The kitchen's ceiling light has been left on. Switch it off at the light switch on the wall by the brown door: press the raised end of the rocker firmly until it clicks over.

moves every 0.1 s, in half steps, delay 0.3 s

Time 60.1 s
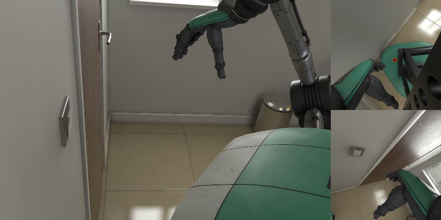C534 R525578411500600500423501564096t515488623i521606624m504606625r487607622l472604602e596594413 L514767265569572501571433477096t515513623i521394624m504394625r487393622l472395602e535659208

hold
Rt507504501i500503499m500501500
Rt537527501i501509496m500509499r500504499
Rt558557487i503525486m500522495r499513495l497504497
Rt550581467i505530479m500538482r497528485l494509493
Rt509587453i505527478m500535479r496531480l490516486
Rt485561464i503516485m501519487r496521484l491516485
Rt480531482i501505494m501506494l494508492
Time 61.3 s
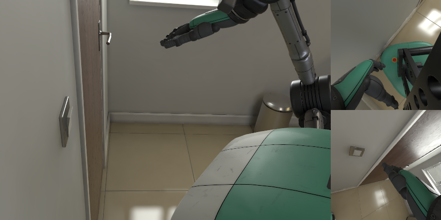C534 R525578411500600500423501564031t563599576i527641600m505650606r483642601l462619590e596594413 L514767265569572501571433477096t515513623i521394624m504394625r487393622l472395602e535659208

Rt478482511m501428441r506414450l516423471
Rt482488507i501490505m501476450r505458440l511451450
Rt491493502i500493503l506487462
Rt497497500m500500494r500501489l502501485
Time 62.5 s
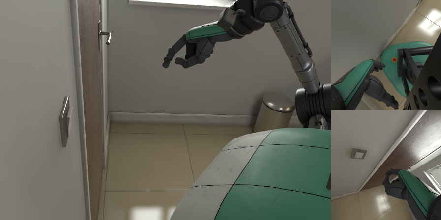C534 R521586409490599499421492561000t532578594i529610621m505540564r490538559l478538554e603600412 L514767265569572501571433477096t515513623i521394624m504394625r487393622l472395602e535659208

R454574487496488541500
R453568490496488541500
R454562492497488540500
R452554493498490542500
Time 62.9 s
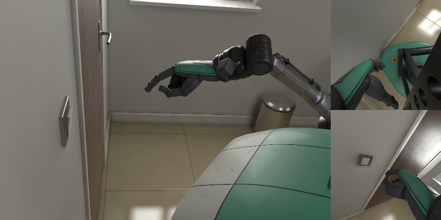C534 R511604406464593495422473556000t533578594i529610621m505540564r491538559l478538554e620611405 L514767265569572501571433477096t515513623i521394624m504394625r487393622l472395602e535659208

R452546496497490543500
R453538497497490540500
R454530499497490535500
R461522499498492530500
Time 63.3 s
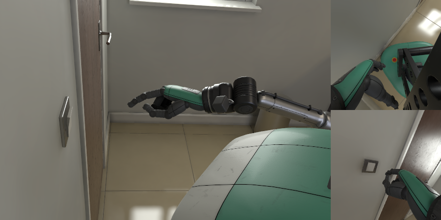C534 R501616404440580490428453551000t533578594i529610621m505540564r491538559l478538554e629615397 L514767265569572501571433477096t515513623i521394624m504394625r487393622l472395602e535659208

R472514497498494523500
R483508496500496514500
R493502500500498507500
R498500501
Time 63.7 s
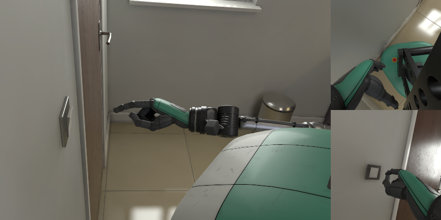C534 R492622403425564484438438548000t533578594i529610621m505540564r491538559l478538554e627616399 L514767265569572501571433477096t515513623i521394624m504394625r487393622l472395602e535659208

hold
hold
R494498499
R472502490
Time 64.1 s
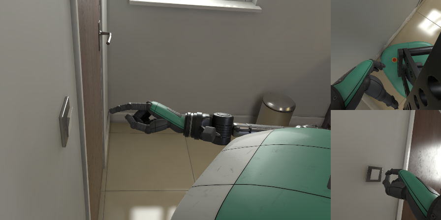C534 R488623403420557481442433546000t533578594i529610621m505540564r491538559l478538554e626618400 L514767265569572501571433477096t515513623i521394624m504394625r487393622l472395602e535659208

R446504480
R424506475
R416504478
R431502485
